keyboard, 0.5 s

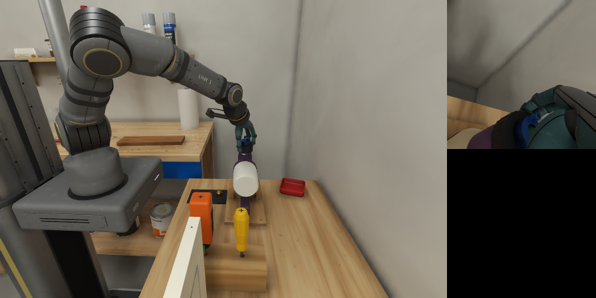R 65 281 692, 0 100 -2, 61 2 79, 45, tips 11 10 104, 18 68 105, 3 67 105. Base. Camera 486, -1 38 92, 100 2 0

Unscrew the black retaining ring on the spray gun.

> r1 s1 q60 x17 thumb 3 26 -12 index -1 -17 -6 middle -1 -9 -3
